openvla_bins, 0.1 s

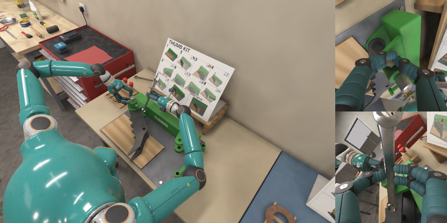R -93 -92 1015, -71 -42 57, 57 13 81, 11, tips 0 -16 130, 12 12 131, -12 12 131. L -218 -69 1081, 55 58 61, 79 -59 -16, 0, tips 0 11 145, 12 3 143, -12 -15 146. Base. Camera 900, 0 -66 -75

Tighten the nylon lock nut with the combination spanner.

125 126 131 129 125 134 0 128 128 128 128 128 128 128 128 128 128 128 128 128 128 128 0 128 128 128 128 128 128 128 128 128 128 128 128
